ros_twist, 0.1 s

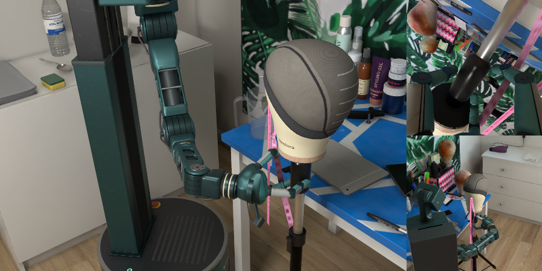R 504 -416 134, 86 51 -4, -52 86 0, 74, tips 0 -44 152, 40 23 153, -39 23 153. Camera 480 -1400 833, -17 84 -51, 98 16 -6

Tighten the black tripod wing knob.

twist: {linear: {x: -0.110, y: -0.050, z: 0.001}, angular: {x: -0.01, y: 0.00, z: -0.36}}
gripper: {position: 0.073}
thumb: {thumb_x: 0.000, thumb_y: 0.000, thumb_z: 0.000}
index: {index_x: 0.000, index_y: 0.000, index_z: 0.000}
middle: {middle_x: 0.000, middle_y: 0.000, middle_z: 0.000}
